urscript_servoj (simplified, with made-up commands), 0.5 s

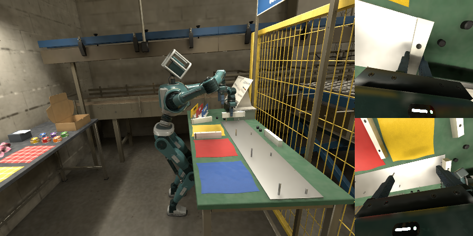R joints 118 36 -93 106 -65 97 -109, 398 -123 231, 0 0 -100, 0 100 0, 110. L joints 97 13 -101 74 99 -84 61, 518 30 67, 0 1 -100, -1 100 1, 24. Torso joints 356. Base. Camera 117 -1523 559, -5 95 -30, 100 3 -7
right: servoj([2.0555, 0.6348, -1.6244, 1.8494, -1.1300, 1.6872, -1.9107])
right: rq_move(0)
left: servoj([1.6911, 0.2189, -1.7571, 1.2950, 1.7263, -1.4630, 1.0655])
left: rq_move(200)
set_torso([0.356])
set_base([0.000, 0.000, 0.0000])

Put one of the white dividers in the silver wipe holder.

left: servoj([1.6702, 0.2192, -1.7654, 1.2997, 1.7059, -1.4427, 1.0720])
left: rq_move(254)
